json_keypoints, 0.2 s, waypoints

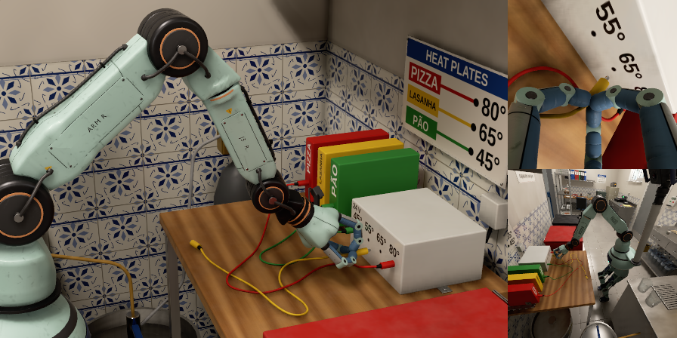R 626 24 60, 75 -3 -66, 30 -88 37, 2, tips 0 -10 133, 4 3 129, -9 7 133. Base. Camera -13 -1258 817, 29 88 -37, 95 -31 0
{"arm": {"points": [535.8, 27.6, 139.6, 622.3, 33.9, 55.9, 628.8, 14.8, 64.0], "thumb": [0.0, -10.1, 132.7], "index": [4.5, 2.9, 129.4], "middle": [-8.8, 6.9, 132.7]}, "base": [0.0, 0.0, 0.000]}

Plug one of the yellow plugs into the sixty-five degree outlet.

{"arm": {"points": [542.3, 27.8, 141.2, 628.4, 33.8, 57.2, 634.5, 16.2, 64.6], "thumb": [0.0, 0.4, 125.7], "index": [-4.0, -2.1, 122.9], "middle": [4.3, -2.6, 122.2]}}
